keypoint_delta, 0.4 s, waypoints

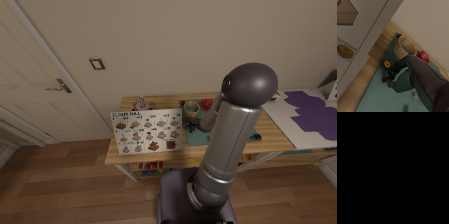R 171 690 436, 0 100 0, -4 0 100, 12, tips 15 32 125, 24 58 126, 6 60 125, -10 40 66, -22 39 60. Base. Camera 759, 0 76 65, 100 0 0

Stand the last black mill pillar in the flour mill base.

R500500500499500512500500488t501512497i499495498m500496498r500500498l501500498 B500500500
